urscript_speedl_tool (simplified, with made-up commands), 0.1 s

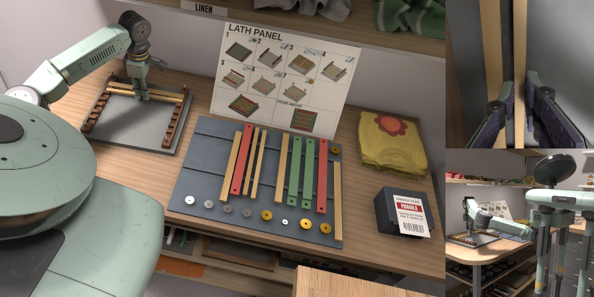R -195 831 896, 0 100 0, -17 0 -99, 12. Base. Camera 1682, 6 77 63, 100 -8 0

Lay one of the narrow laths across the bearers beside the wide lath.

speedl(in_tool([-0.010, -0.001, -0.011, 0.00, 0.00, 0.00]), a=5)
rq_move(254)
set_base([0.000, 0.000, 0.00])
